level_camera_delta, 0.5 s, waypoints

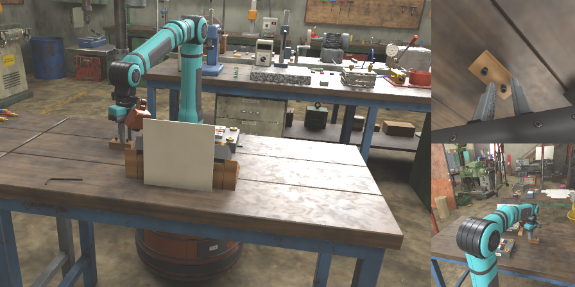R -286 484 1249, 0 100 0, 64 0 77, 24. Base. Camera 524, 2 36 93, 100 -5 0

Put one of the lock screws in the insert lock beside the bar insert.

R501500500500501500476 B500500500
